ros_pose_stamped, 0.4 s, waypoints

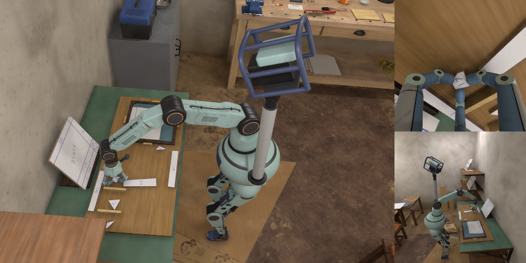R 608 187 22, 0 0 -100, -31 95 0, 25, tips 0 -21 132, 17 10 132, -18 10 133. Base. Camera 246 1050 1443, -2 -65 -76, -100 -4 6
pose: {position: {x: 0.6076, y: 0.1867, z: 0.0220}, orientation: {x: -0.156, y: 0.988, z: 0.000, w: 0.001}}
gripper: {position: 0.0246}
thumb: {thumb_x: 0.0000, thumb_y: -0.0205, thumb_z: 0.1324}
index: {index_x: 0.0175, index_y: 0.0101, index_z: 0.1324}
middle: {middle_x: -0.0176, middle_y: 0.0099, middle_z: 0.1328}
base: {forward: 0.0000, left: 0.0000, turn_left: 0.000}

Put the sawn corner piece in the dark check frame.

pose: {position: {x: 0.6076, y: 0.1847, z: 0.0280}, orientation: {x: -0.157, y: 0.988, z: 0.001, w: 0.001}}
gripper: {position: 0.0092}
thumb: {thumb_x: 0.0000, thumb_y: -0.0165, thumb_z: 0.1302}
index: {index_x: 0.0122, index_y: 0.0068, index_z: 0.1290}
middle: {middle_x: -0.0121, middle_y: 0.0062, middle_z: 0.1294}
base: {forward: 0.0002, left: -0.0001, turn_left: 0.000}
